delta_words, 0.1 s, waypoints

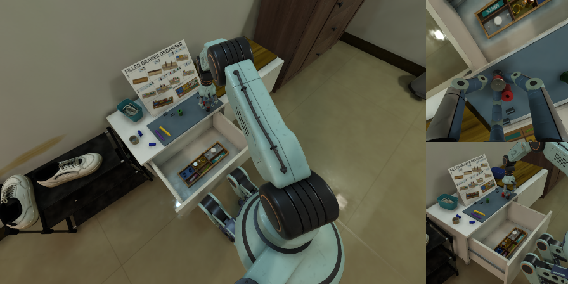R -28 745 631, 2 99 -12, -95 6 30, 22, tips 0 -17 146, 17 11 146, -16 9 146. Base. Camera 1048, 0 89 46, 100 0 0

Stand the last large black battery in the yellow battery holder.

R up 1 close 14t500507498i491495496m508496496 B500500500
